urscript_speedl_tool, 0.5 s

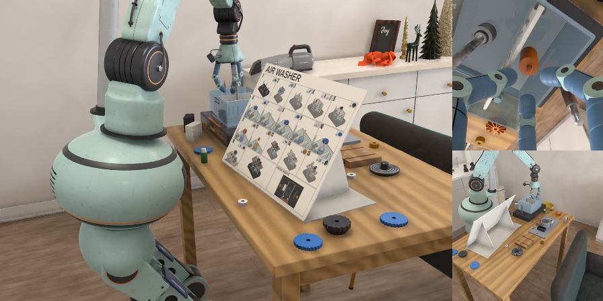R 0 356 1622, 0 100 0, -33 0 94, 26, tips 0 -20 146, 19 12 146, -17 10 146. Base. Camera 496, -1 34 94, 100 4 0

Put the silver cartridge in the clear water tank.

speedl(in_tool([0.000, 0.000, -0.042, 0.00, 0.00, 0.00]), a=5)
rq_move(203)
set_thumb([0.000, -0.004, 0.000])
set_index([0.000, 0.000, 0.002])
set_middle([-0.005, 0.004, 0.002])
set_base([0.000, 0.000, 0.000])
